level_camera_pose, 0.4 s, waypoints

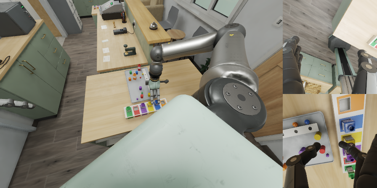R 87 595 401, 2 100 -3, 13 -3 -99, 41, tips 0 -30 145, 23 99 133, 0 28 146, -23 95 135. L -482 323 109, 0 100 0, 79 0 62, 126, tips 0 76 145, 23 -74 147, 0 -74 147, -23 -74 147. Base. Head -38 57. Camera 1577, 0 84 54, 100 0 0
R522649350502600497513497401041t500500500i500500500m500500500r500500500 L380581277500600500579500562126t500500500i500500500m500500500r500500500 B500500500 E500500

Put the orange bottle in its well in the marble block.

R507649375501600497494497400041t500499500i500503497r500506495
